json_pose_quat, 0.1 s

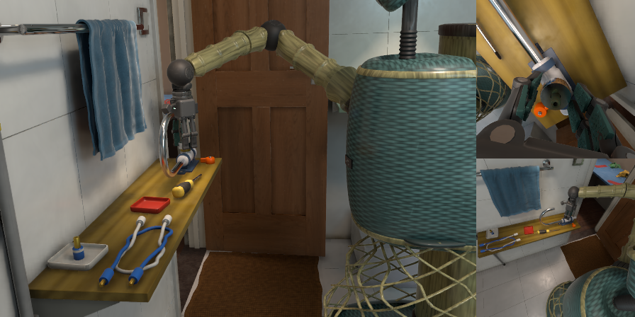R 674 -292 88, 0 0 -100, 49 -87 0, 53. Base. Camera 573 1246 457, -5 -96 -27, -100 6 -4
{"arm": {"position": [0.674, -0.292, 0.088], "rotation": [0.002, 0.967, 0.256, 0.001], "gripper": 0.053}, "base": [0.000, 0.000, 0.000]}

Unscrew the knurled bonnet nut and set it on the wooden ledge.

{"arm": {"position": [0.674, -0.291, 0.088], "rotation": [0.002, 0.993, 0.119, 0.001]}}
